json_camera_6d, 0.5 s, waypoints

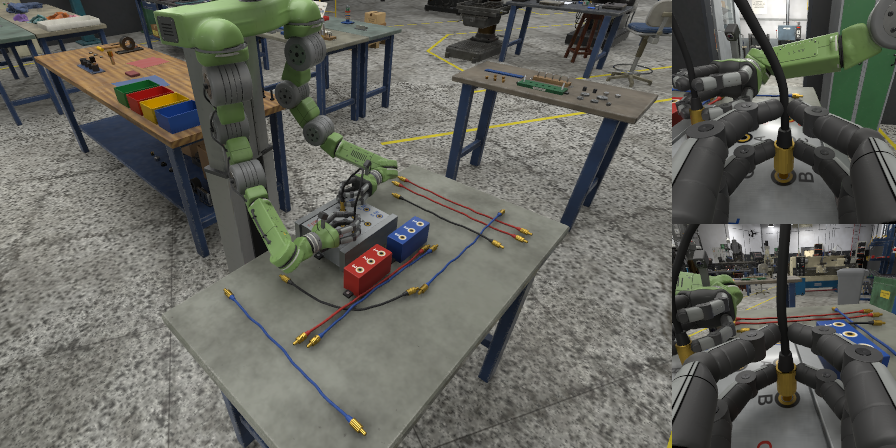R 55 -11 1209, 76 -40 52, 65 46 -60, 3, tips 19 -9 146, 18 10 146, -18 15 146, -18 -12 145. L 27 -88 1312, -65 45 -61, -76 -38 53, 2, tips 18 9 146, 18 -8 146, -18 -12 145, -18 14 145. Base. Camera 852, -1 -80 -60
{"right": {"position": [0.055, -0.011, 1.209], "rotation": [0.000, -0.795, -0.607, 0.652, 0.460, -0.602], "gripper": 0.003, "thumb": [0.019, -0.009, 0.146], "index": [0.018, 0.010, 0.146], "middle": [-0.018, 0.015, 0.146], "ring": [-0.018, -0.012, 0.145]}, "left": {"position": [0.027, -0.088, 1.312], "rotation": [-0.006, -0.804, -0.594, -0.758, -0.384, 0.527], "gripper": 0.002, "thumb": [0.018, 0.009, 0.146], "index": [0.018, -0.008, 0.146], "middle": [-0.018, -0.012, 0.145], "ring": [-0.018, 0.014, 0.145]}, "base": [0.000, 0.000, 0.000]}

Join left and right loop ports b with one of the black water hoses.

{"right": {"position": [0.055, -0.005, 1.214], "rotation": [0.004, -0.796, -0.605, 0.653, 0.461, -0.602], "gripper": 0.000, "thumb": [0.019, 0.036, 0.108], "index": [0.018, -0.047, 0.087], "middle": [-0.018, -0.040, 0.094], "ring": [-0.018, 0.041, 0.092]}, "left": {"position": [0.026, -0.083, 1.317], "rotation": [-0.007, -0.802, -0.597, -0.757, -0.386, 0.527], "gripper": 0.000, "thumb": [0.018, -0.036, 0.108], "index": [0.018, 0.046, 0.088], "middle": [-0.018, 0.043, 0.091], "ring": [-0.018, -0.041, 0.093]}, "base": [0.000, 0.000, 0.000]}
